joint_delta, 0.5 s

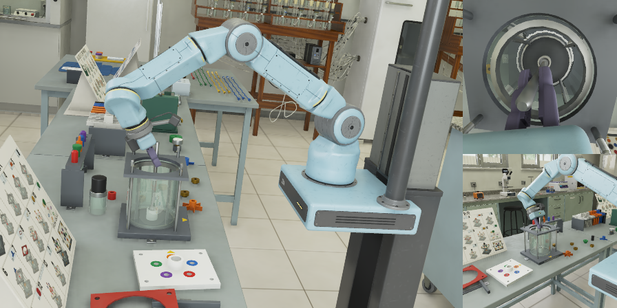R joints -14 54 -4 73 -29 101 -34, 584 113 960, -49 -11 -87, -21 98 0, 9. Torso joints 566. Base. Camera 664 1474 1421, -19 -94 -29, -98 16 12

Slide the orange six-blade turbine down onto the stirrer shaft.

R499492500499495512496515 B500500500
